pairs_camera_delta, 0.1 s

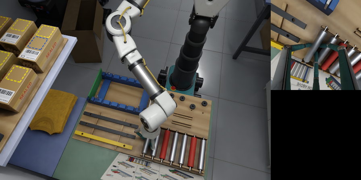R 66 244 963, 2 49 87, 96 23 -15, 31, tips 0 -25 199, 16 12 198, -17 12 198. Base. Camera 1765, -2 -49 -87

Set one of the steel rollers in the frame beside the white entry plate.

position x=+1 y=-9 z=-14 grip=-16 thumb thumb_x=+0 thumb_y=+10 thumb_z=-2 index index_x=-3 index_y=-7 index_z=-1 middle middle_x=+5 middle_y=-5 middle_z=-1
